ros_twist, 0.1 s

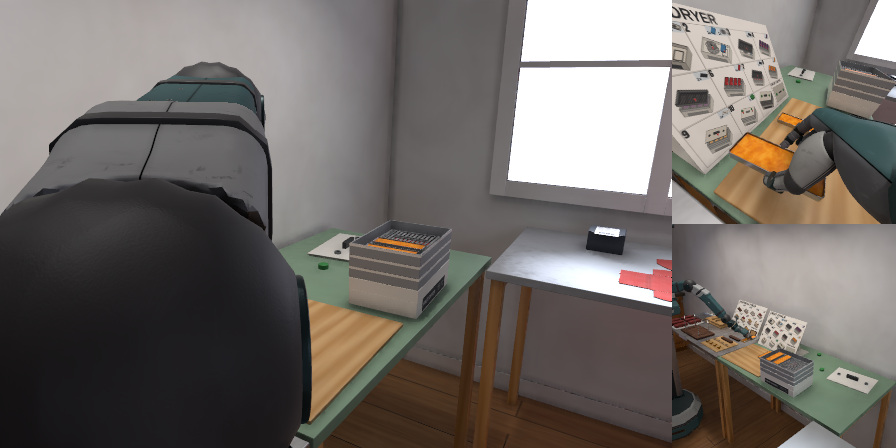R 458 641 104, -18 49 -85, 93 36 0, 26, tips 15 18 124, 15 73 125, 6 45 63. Base. Camera 8 -147 548, 67 70 -26, 73 -69 2

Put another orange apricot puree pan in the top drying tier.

twist: {linear: {x: 0.059, y: 0.002, z: 0.225}, angular: {x: -0.06, y: 0.03, z: -0.16}}
gripper: {position: 0.011}
thumb: {thumb_x: 0.000, thumb_y: 0.000, thumb_z: 0.000}
index: {index_x: 0.000, index_y: 0.000, index_z: 0.000}
middle: {middle_x: 0.000, middle_y: 0.000, middle_z: 0.000}
cmd_vel: {linear: {x: 0.000, y: 0.000}, angular: {z: 0.00}}
